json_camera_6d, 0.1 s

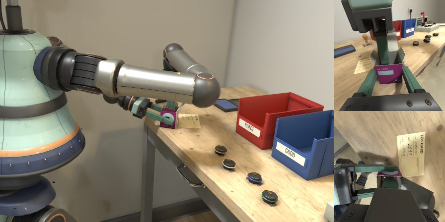R 11 23 1176, -5 93 37, 97 13 -19, 0. L 17 26 1168, 93 37 -7, -21 36 -91, 55. Camera 480, 6 -93 -37
{"right": {"position": [0.011, 0.023, 1.176], "rotation": [0.229, -0.354, 0.907, 0.972, 0.132, -0.194], "gripper": 0.000}, "left": {"position": [0.017, 0.026, 1.168], "rotation": [0.313, -0.857, -0.408, -0.213, 0.356, -0.910], "gripper": 0.055}}

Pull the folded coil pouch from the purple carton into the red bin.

{"right": {"position": [0.011, 0.014, 1.169], "rotation": [0.230, -0.356, 0.906, 0.972, 0.132, -0.195], "gripper": 0.000}, "left": {"position": [0.017, 0.026, 1.168], "rotation": [0.313, -0.857, -0.409, -0.211, 0.357, -0.910], "gripper": 0.052}}
